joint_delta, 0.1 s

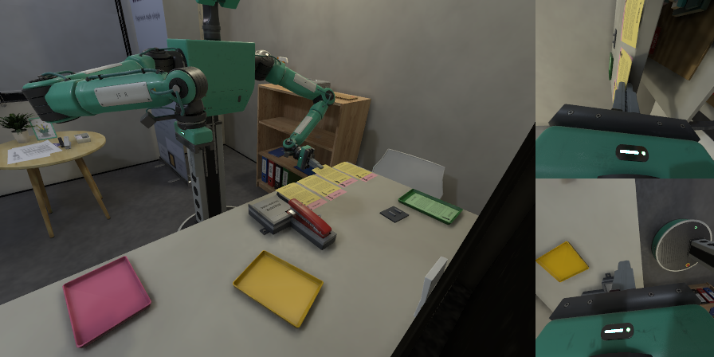R joints 76 58 -70 101 84 -100 131, 583 -351 1070, 0 0 -100, -100 -1 0, 0. L joints 47 57 -108 118 -49 -76 29, 509 271 868, 99 -1 -17, -17 0 -99, 2. Torso joints 709. Base. Camera 1116 -569 1361, -66 57 -49, 64 77 4

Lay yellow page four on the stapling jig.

R500500500500500500500501 L505510505521507500486498 B500500500
